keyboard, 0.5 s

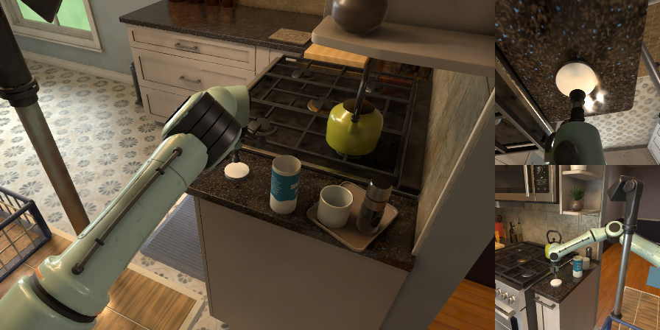R -33 641 803, 0 100 0, -43 -1 -90, 40. Camera 691, 0 63 77, 100 0 0

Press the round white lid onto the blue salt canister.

> d2 f23 w1 x40
